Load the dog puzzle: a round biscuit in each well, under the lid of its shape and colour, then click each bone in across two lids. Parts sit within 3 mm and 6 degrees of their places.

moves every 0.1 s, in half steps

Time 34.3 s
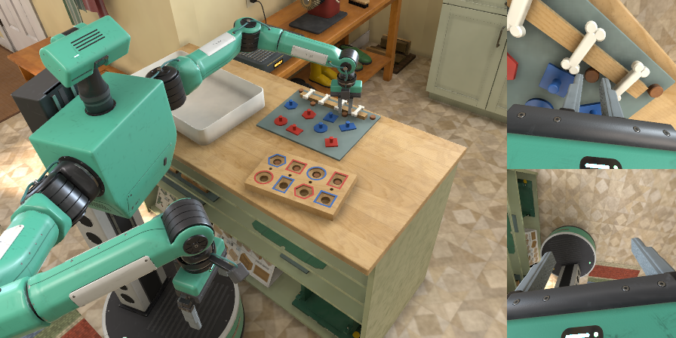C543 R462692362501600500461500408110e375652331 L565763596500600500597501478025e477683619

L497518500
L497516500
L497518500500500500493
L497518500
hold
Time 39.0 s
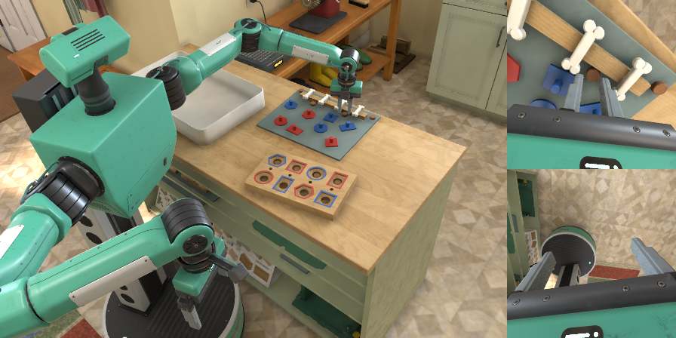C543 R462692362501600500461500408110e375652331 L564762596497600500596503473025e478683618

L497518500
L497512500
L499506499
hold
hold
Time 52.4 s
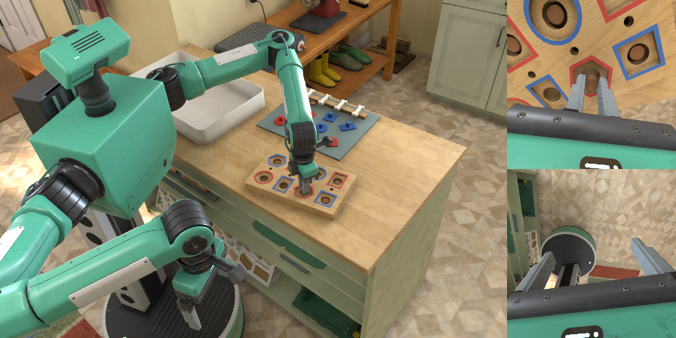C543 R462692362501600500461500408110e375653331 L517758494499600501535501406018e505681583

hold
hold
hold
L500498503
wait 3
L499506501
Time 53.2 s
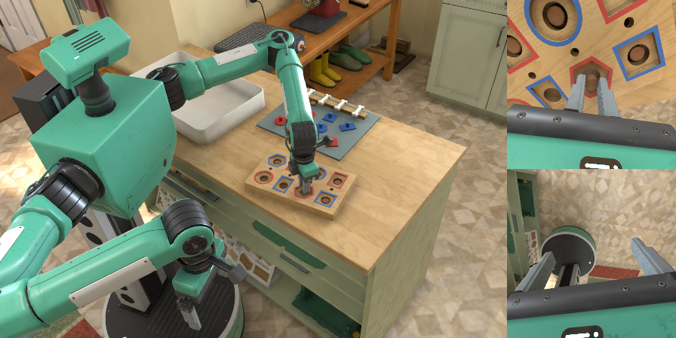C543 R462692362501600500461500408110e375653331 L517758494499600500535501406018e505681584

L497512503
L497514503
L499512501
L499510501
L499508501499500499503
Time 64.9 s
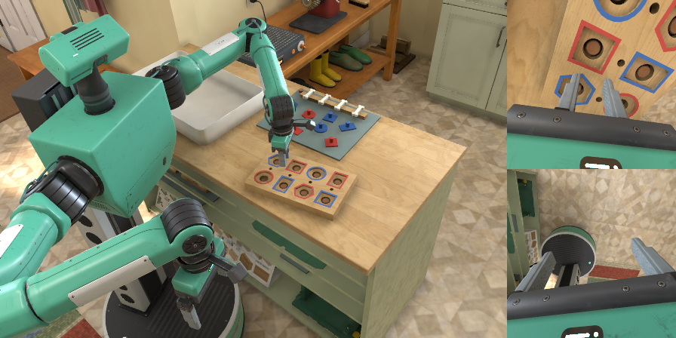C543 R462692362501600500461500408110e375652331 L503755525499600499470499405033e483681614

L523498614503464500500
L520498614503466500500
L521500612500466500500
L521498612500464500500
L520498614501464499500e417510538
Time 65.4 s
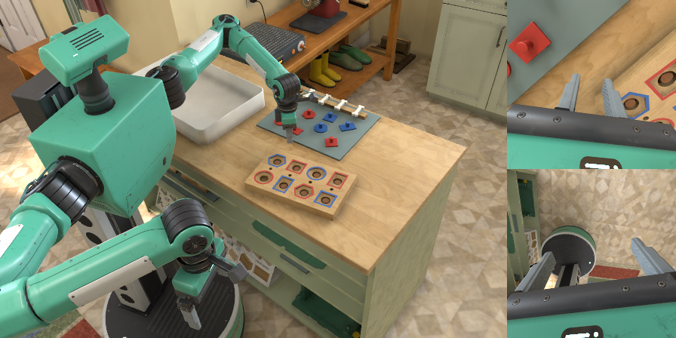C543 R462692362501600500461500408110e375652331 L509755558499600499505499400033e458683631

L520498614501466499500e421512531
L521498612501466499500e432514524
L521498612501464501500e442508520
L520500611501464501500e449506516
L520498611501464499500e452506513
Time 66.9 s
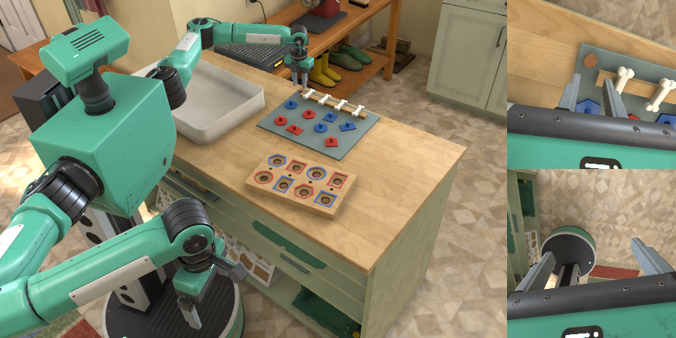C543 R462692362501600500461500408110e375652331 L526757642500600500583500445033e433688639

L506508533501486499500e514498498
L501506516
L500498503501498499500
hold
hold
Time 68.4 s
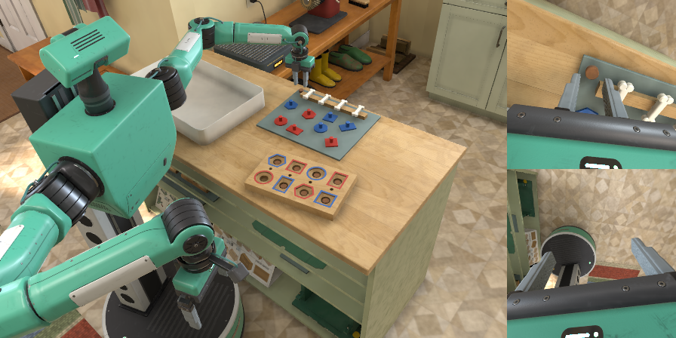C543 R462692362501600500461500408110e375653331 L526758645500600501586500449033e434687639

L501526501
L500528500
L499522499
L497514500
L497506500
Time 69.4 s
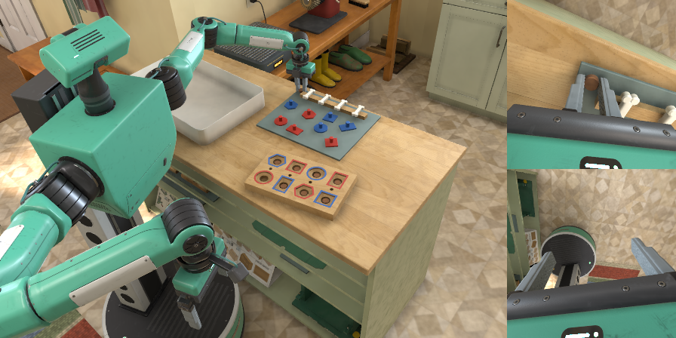C543 R462692362501600500461500408110e375653331 L527765645500600500586500449020e437687639

L497498500
hold
hold
hold
L497478500
L496458496
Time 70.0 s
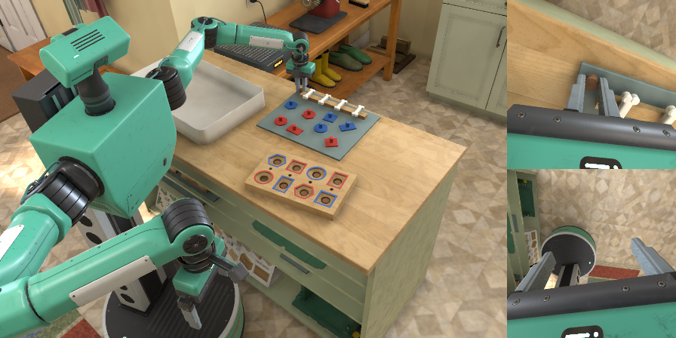C543 R462692362501600500461500408110e375653331 L527764645500600500586500449018e436687639

L489440474e482504504
L481436449e474506505
L474454420e476510504
L466480400
L464496390
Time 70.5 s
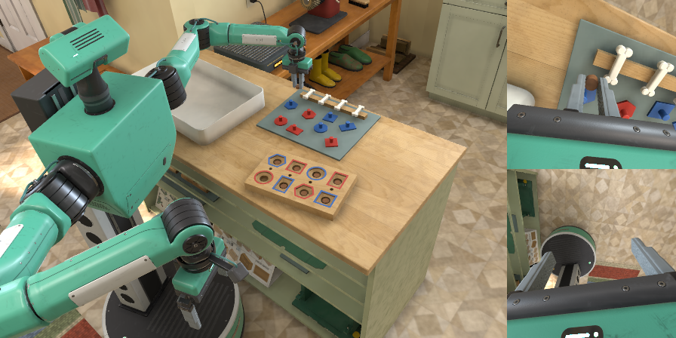C543 R462692362501600500461500408110e375652331 L522753630501600501586500448018e429688640

L460500389
L460500389e497504500
L462500387e507502499
L462500387499500501500e513498499
L462498387e520498498
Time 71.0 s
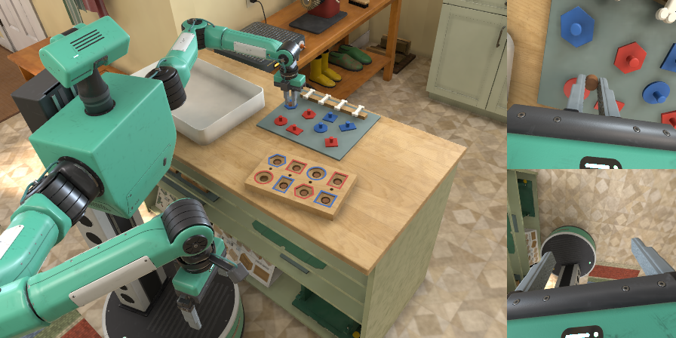C543 R462692362501600500461500408110e375653331 L514753604501600501586500449018e428688640

L462498387e533498494
L463500389e538494494
L463500389e547496491
L463498389
L463500389
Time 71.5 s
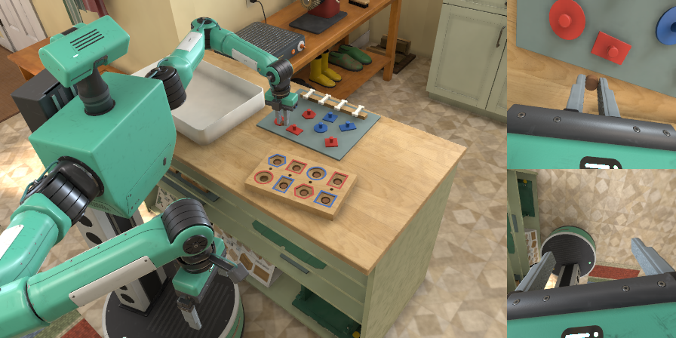C543 R462692362501600500461500408110e375652331 L503753572500600501586500449018e439687638

L463500389
L462498387
L462498390
L462498390
L463500389
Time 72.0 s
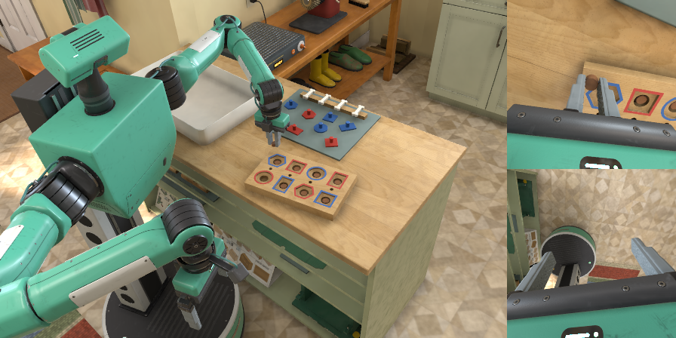C543 R462692362501600500461500408110e375652331 L494753543500600501586500449018e462683629

Re503502500 L463500389e615486424
L463502392e612486415
L466506403e600490413
L471512420e581496417
L480518447e554504440
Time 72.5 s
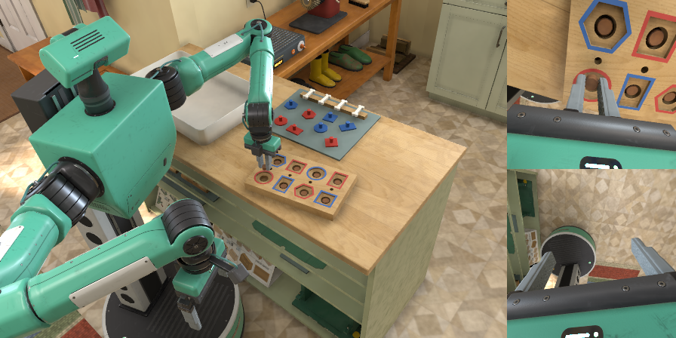C543 R462692362501600500461500408110e375653331 L485755517499600501586501449018e489681608

L489518471
L495512489
hold
hold
hold
hold
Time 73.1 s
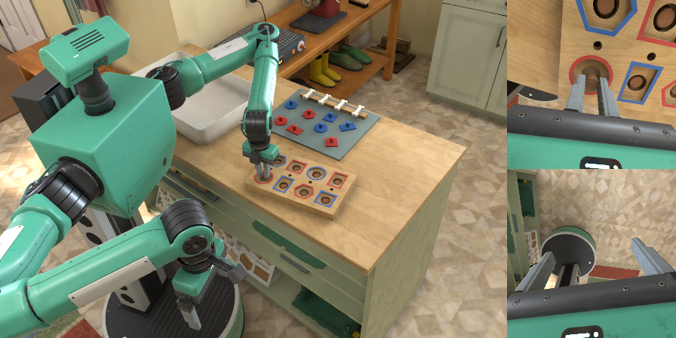C543 R462692362501600500461500408110e375653331 L484757513499600500586501449018e493682603

hold
L498500504
hold
hold
hold
L499504501
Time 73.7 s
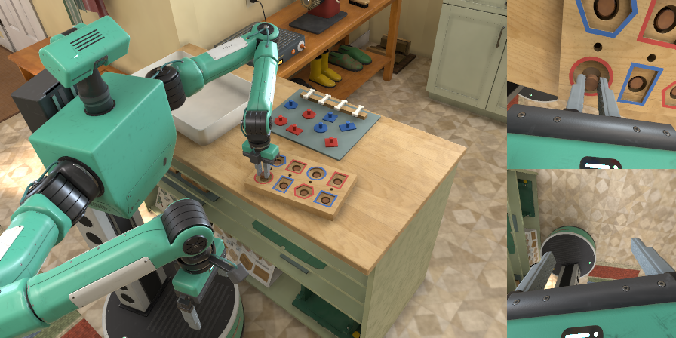C543 R462692362501600500461500408110e375653331 L484758513499600500586501449018e493682604

L497512503
L497516503
L499514501
L499510501
L499506501500498500503
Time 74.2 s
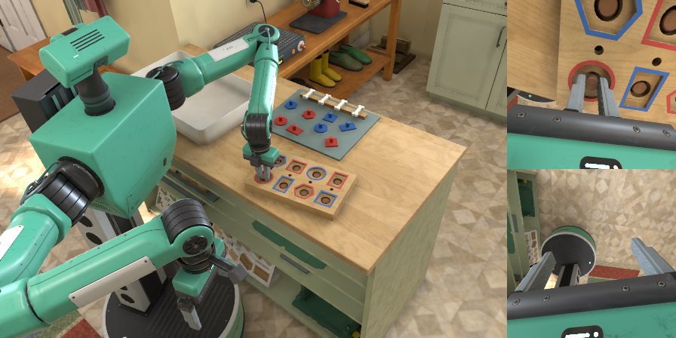C543 R462692362501600500461500408110e375653331 L484761513499600500586501449018e493684603

hold
L499500501
hold
hold
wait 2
L499484501499506499500
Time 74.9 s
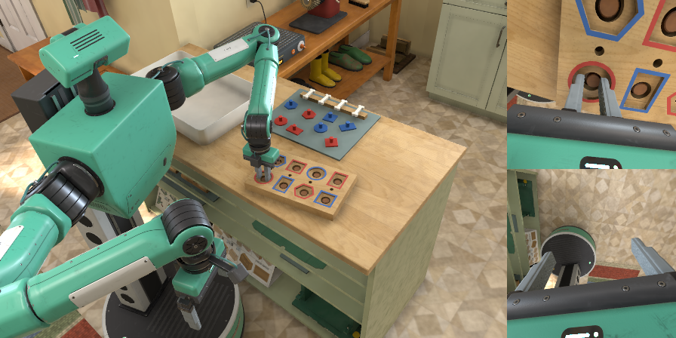C543 R462692362501600500461500408110e375653331 L484762514499600500586501449021e493684603

L499472501499512499479
L500482500500512500500
L500500500500510500500
L500508500
hold
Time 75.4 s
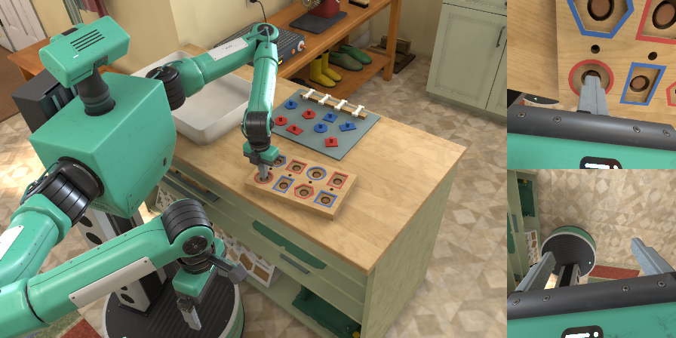C543 R462692362501600500461500408110e375653331 L484759514499600500582500442000e492683604

hold
hold
L497504500
L499512499
L500514500
L499512501
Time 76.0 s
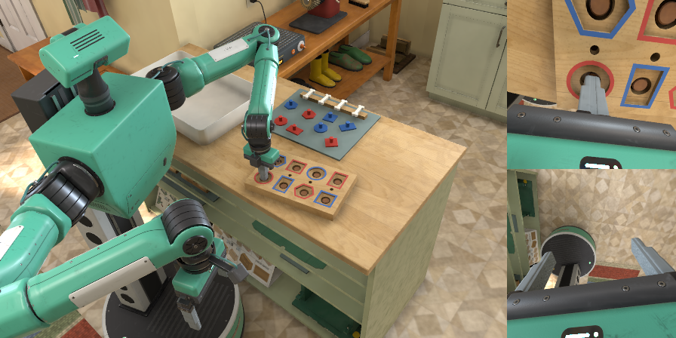C543 R462692362501600500461500408110e375653331 L485762513500600500582500442000e493684603

L499508501
L499506501
hold
L497502503
hold
L494500503
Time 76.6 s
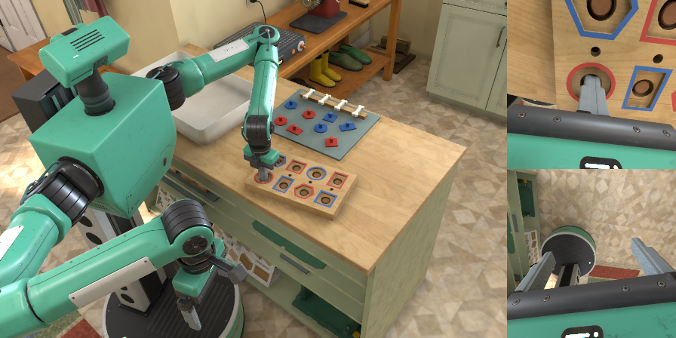C543 R462692362501600500461500408110e375653331 L484763513500600500582500442000e493685603

L496496501
L497490503
L499480501
L499474501500500500528
L497482500
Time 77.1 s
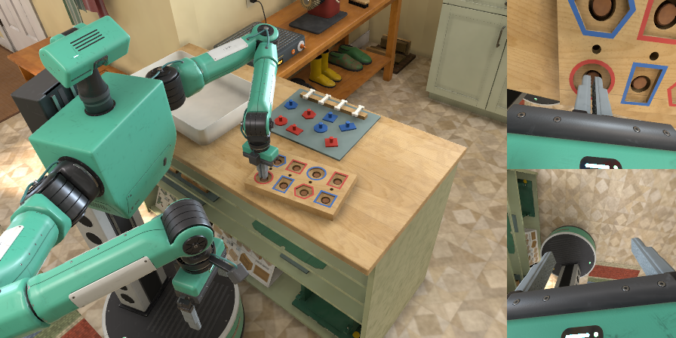C543 R462692362501600500461500408110e375653331 L484759514500600500582500442015e492684604

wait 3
L499498501
hold
hold
L505494514
Re503500500 L513488531e472490532
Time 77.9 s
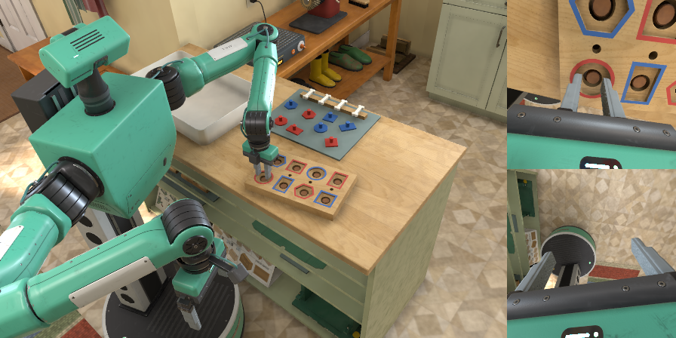C543 R462692362501600500461500408110e375653331 L484758514499600500581500442028e491683605

L527488560e445490561
L536492584e422498577
L543496600e407506583
L546498603500498500500e406506573
L546500603
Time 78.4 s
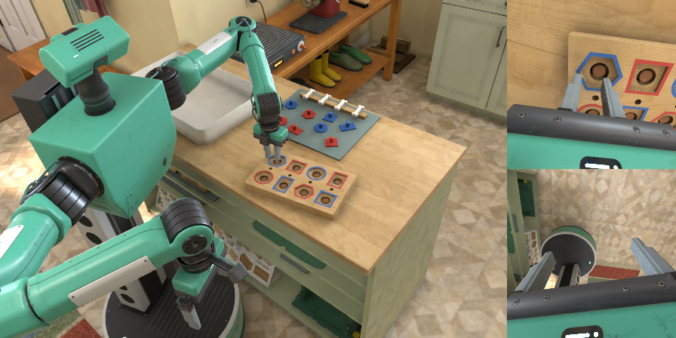C543 R462692362501600500461500408110e375653331 L494757535499600499582500442028e471683624

L547500604
L547498604
L546498603501498499500
L544498602
L546500600e449508519
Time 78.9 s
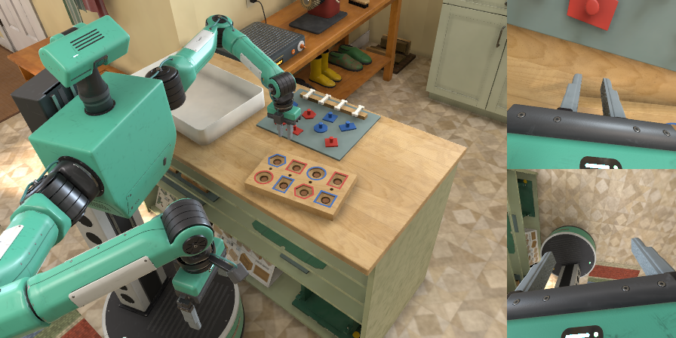C543 R462692362501600500461500408110e375653331 L507757562500600499582500443028e450684635

L540500589e460510513
L532500574e474508508
L523502553501498499500
L513504534
L505502514
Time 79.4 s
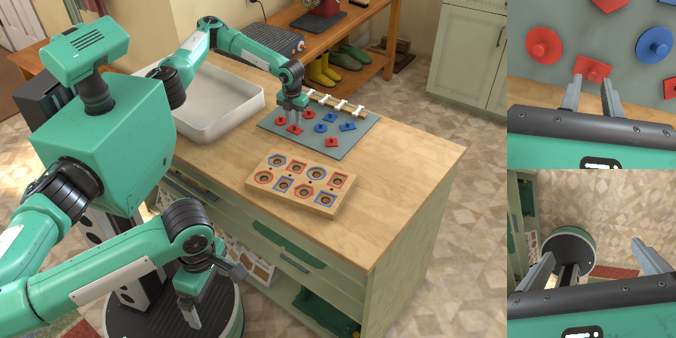C543 R462692362501600500461500408110e375653331 L515758580500600499583500444028e443686637

L501498504
hold
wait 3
L497498497
hold
L497498497
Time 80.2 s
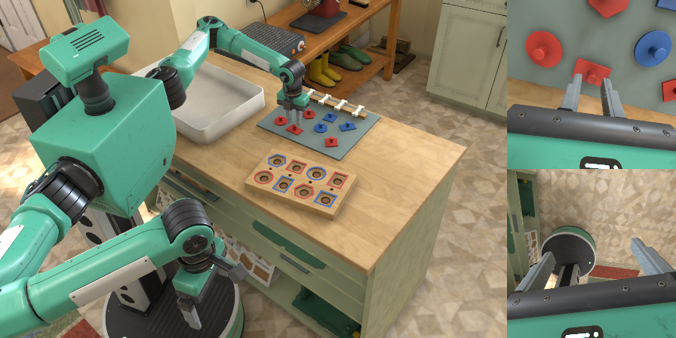C543 R462692362501600500461500408110e375653331 L515758580500600500583500444028e443686637

hold
hold
hold
L497510500
L497520500
L499524499
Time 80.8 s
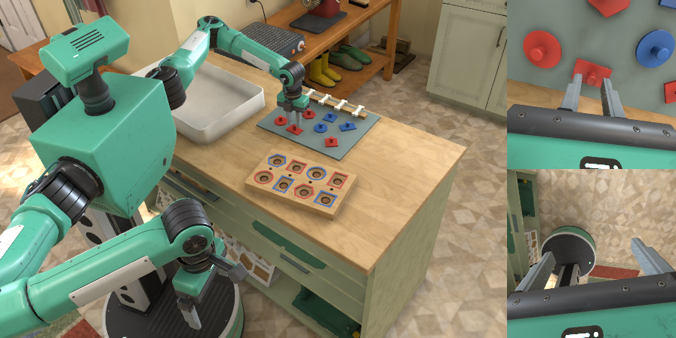C543 R462692362501600500461500408110e375653331 L515760580500600500583500444028e443686637

L499522499
L499516499
L497510500
hold
hold
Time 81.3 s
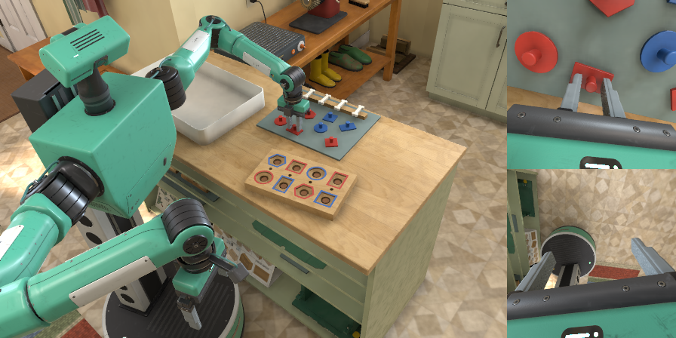C543 R462692362501600500461500408110e375653331 L515764580500600500583500444028e444685636

L499498501500500500482
hold
hold
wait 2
L499498499500500500495
hold
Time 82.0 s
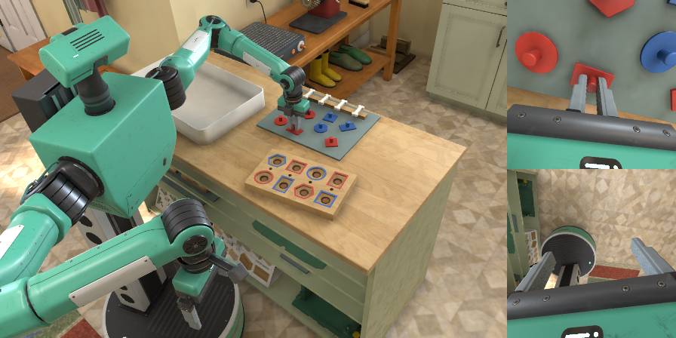C543 R462692362501600500461500408110e375653331 L515764580500600500583500444015e444685636

hold
L497498500
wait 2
L497480500500502500500
L500462494500508500500
L512450464500524500500
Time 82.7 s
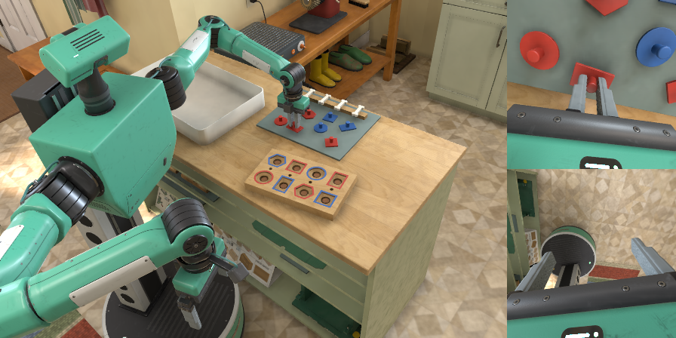C543 R462692362501600500461500408110e375653331 L515761580500600500582500442015e444685637

L524452430500542500500
L535466406500550500500
L538484395500552500500
L539494391500552500500
Re503502500 L539498391499552499500e605484436
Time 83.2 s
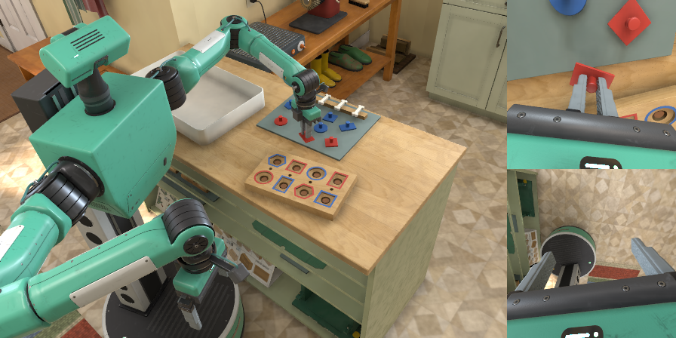C543 R462692362501600500461500408110e375653331 L525754553499600500546500411015e466683627

L539498391499552499500
L539496391499552499500
L538498389500552500500
L538498392500552500500
L539498391499552499500
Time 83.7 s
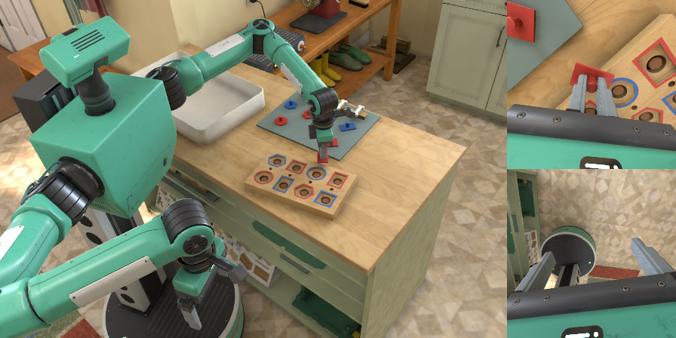C543 R462692362501600500461500408110e375653331 L536754525499600500500500400015e490680607

L539498393499550499500
L533502405499548499500e559492411
L529504420499544499500e546496423
L518508447499532499500
L508512470500520500500
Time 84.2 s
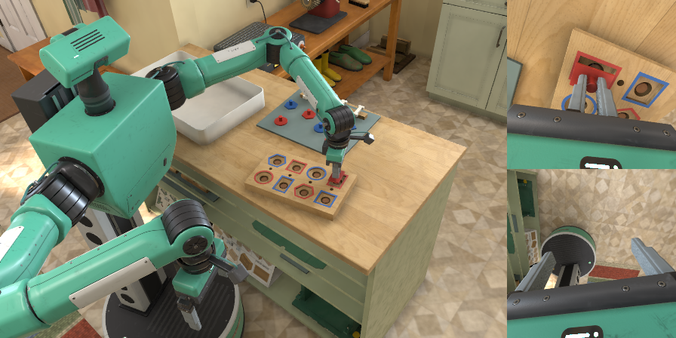C543 R462692362501600500461500408110e375653331 L544756504500600500464500407015e504679587

L503510489499510499500
hold
hold
hold
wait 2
L500498503
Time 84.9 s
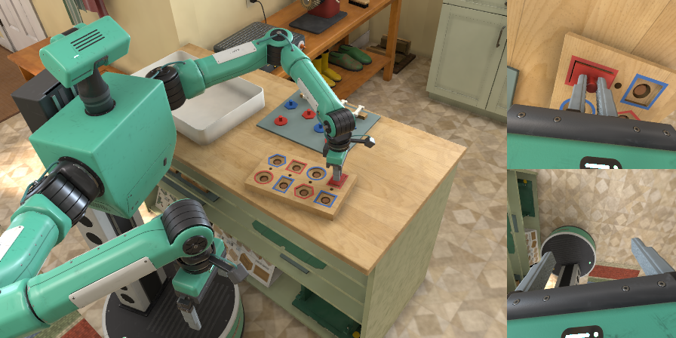C543 R462692362501600500461500408110e375653331 L544757503500600499461499408015e504680585

hold
hold
hold
L497500503
L497504503
L499508501
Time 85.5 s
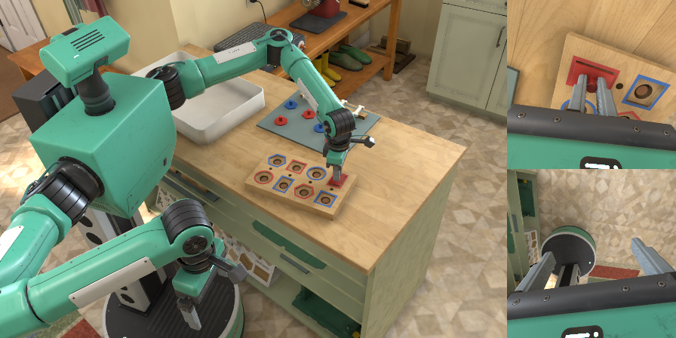C543 R462692362501600500461500408110e375653331 L544758504500600499461499408015e504680586

L499510501
L499508501
L499506501
hold
hold
hold
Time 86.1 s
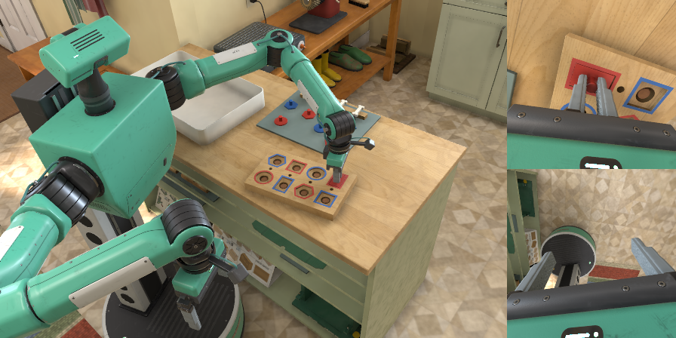C543 R462692362501600500461500408110e375653331 L545760504500600499461499408015e504681585

L499498501500500500514
hold
hold
L497498500
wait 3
L499484501
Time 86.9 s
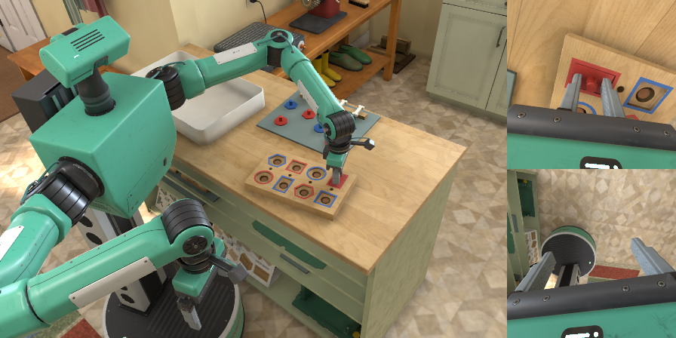C543 R462692362501600500461500408110e375653331 L544760504500600499461499408029e504681585

L497464503
L497442511500498500500
L497434525500496500500
L496454559500490500500
L494482592500484500500e460494566
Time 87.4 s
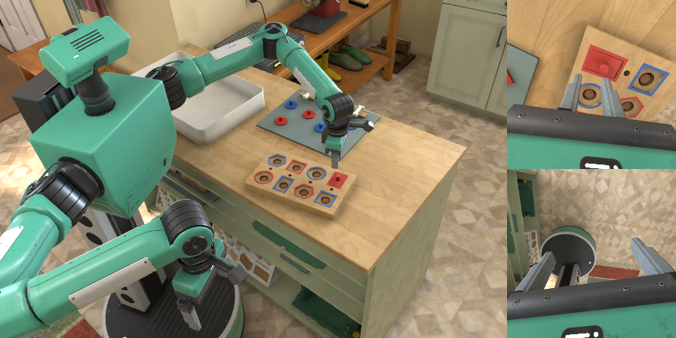C543 R462692361501600500461500408110e375653331 L544748512500600500466500406029e501677592

L493498609500480500500e452502574
L492500610501480501500e447502572
L492500610501480501500
L492498610500480500500
L492498610500480500500
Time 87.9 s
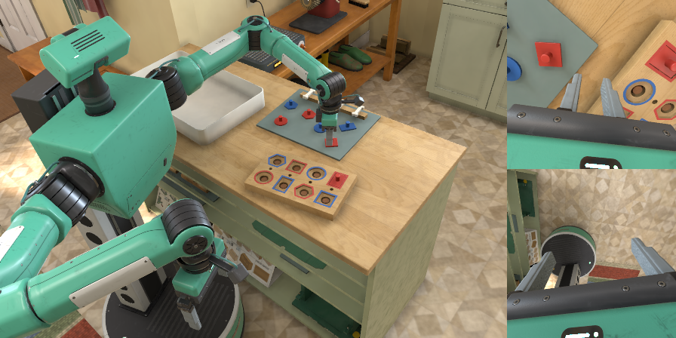C543 R462692362501600500461500408110e375653331 L542748541500600499484499401029e486678611

L492498610501480501500
L493500609501480501500
L493500609500480500500
L492506607501480499500
L492516602501480499500
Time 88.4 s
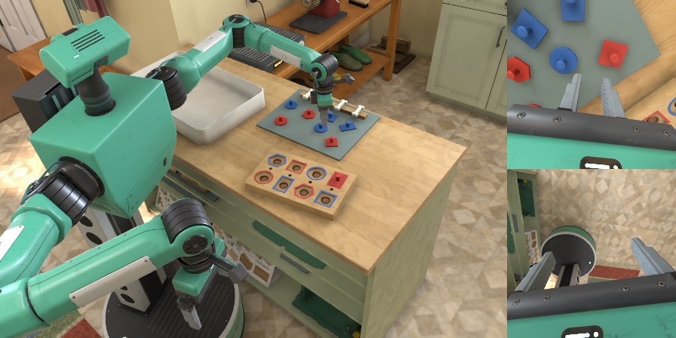C543 R462692362501600500461500408110e375653331 L540749569500600500502500400029e469682625

L492530582500480500500
L494540558501482501500
L496538531503488500500
L498528513501492499500
L497514503
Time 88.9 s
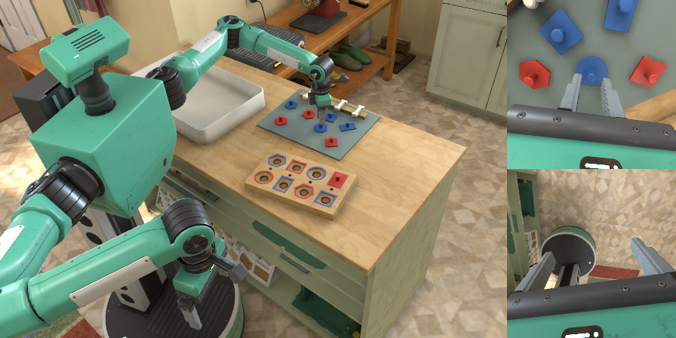C543 R462692362501600500461500408110e375653331 L540758580500600500514500401029e462684629

hold
hold
hold
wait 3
L497496497
hold
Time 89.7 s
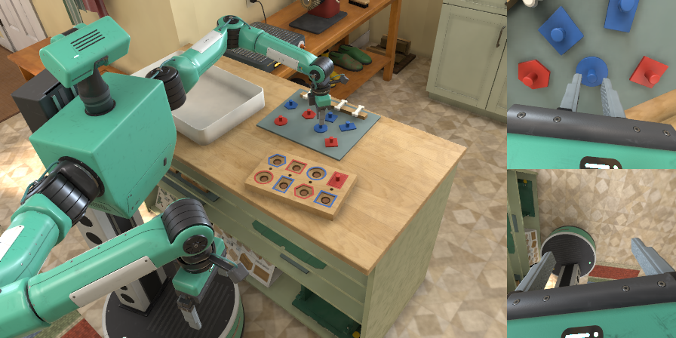C543 R462692362501600500461500408110e375653331 L539758580500600500514500401029e462684629

L499498499
hold
hold
L497508500
L499520499
L499526499
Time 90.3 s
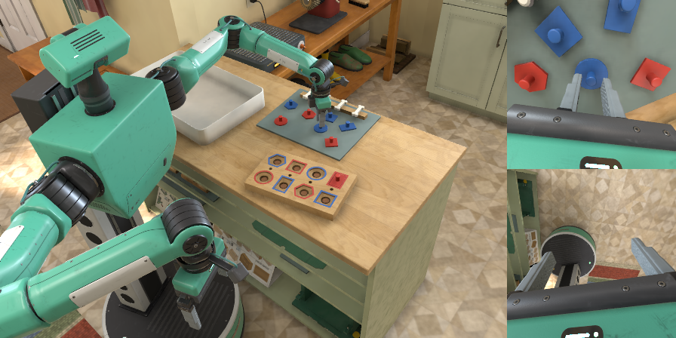C543 R462692362501600500461500408110e375653331 L540760580500600500514500401029e463684629

L499524499
L497516500
L497508500
L499502501
hold
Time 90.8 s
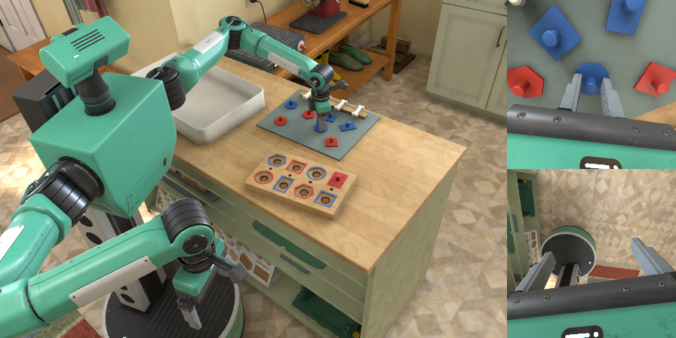C543 R462692362501600500461500408110e375653331 L540764580500600500514500401029e464684628

hold
L499498499500500500482
hold
hold
hold
hold
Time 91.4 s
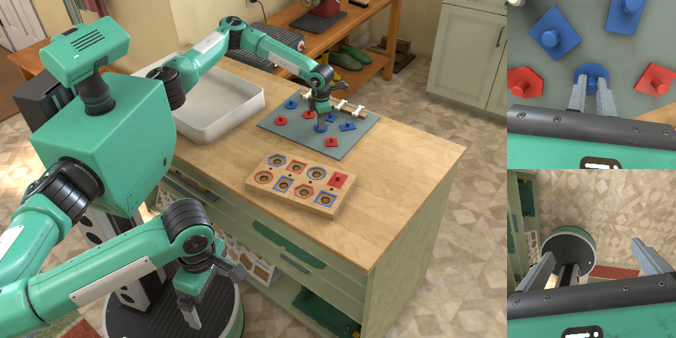C543 R462692362501600500461500408110e375653331 L540765580500600500514500401015e464684628

hold
hold
L497498500500500500495
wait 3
L497480497
L496464490
L491450462
L486450430
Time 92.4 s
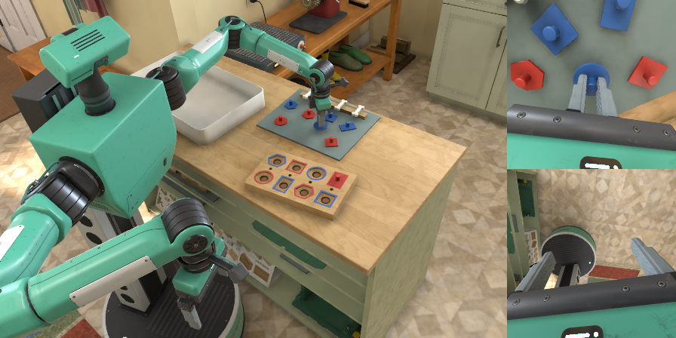C543 R462692362501600500461500408110e375653331 L539759577500600500514500401015e464684628

Re503500500 L484464405e540486476
L481484393
L479494388
L477500389
L479498388
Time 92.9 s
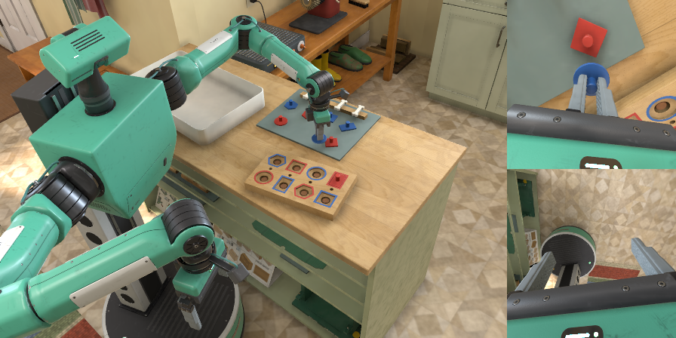C543 R462692362501600500461500408110e375653331 L535754550500600500514500401015e476681620

L479498388e567490439
L479496388e565490438
L479498391e564488431
L480502403e557494435
L485504420e545500443
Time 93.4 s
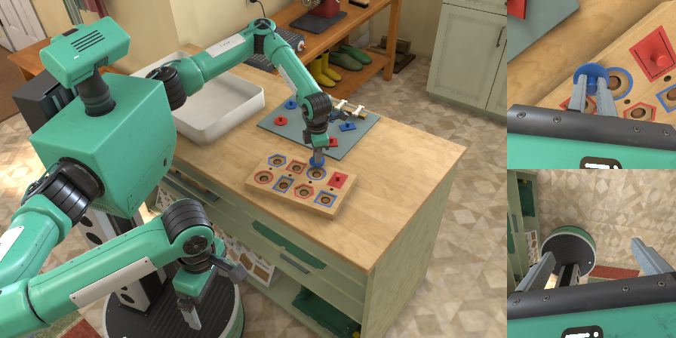C543 R462692362501600500461500408110e375653331 L530755521500600500514501401015e492679604

L489510447e531502460
L492514472
L496506487
hold
L499500501
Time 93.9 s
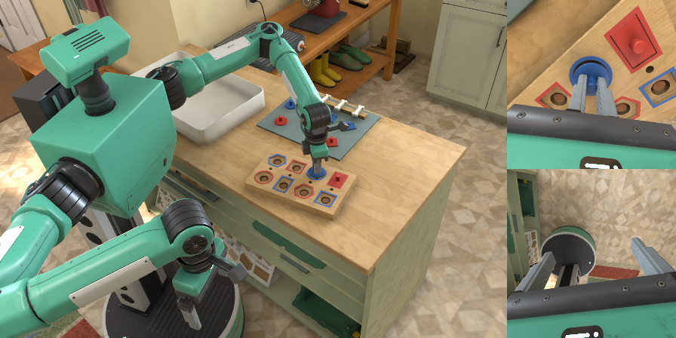C543 R462692362501600500461500408110e375653331 L528757513499600500514500401015e497679598

hold
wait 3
L498498504
hold
hold
hold
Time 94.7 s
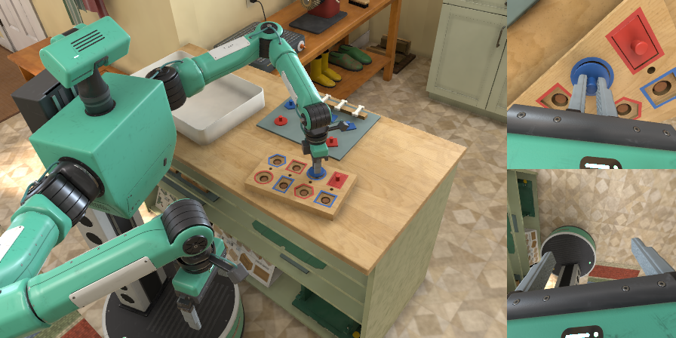C543 R462692362501600500461500408110e375653331 L529757514499600500514500401015e496680598

L500502500
L499504501
L497508500
L497508500
L499508501
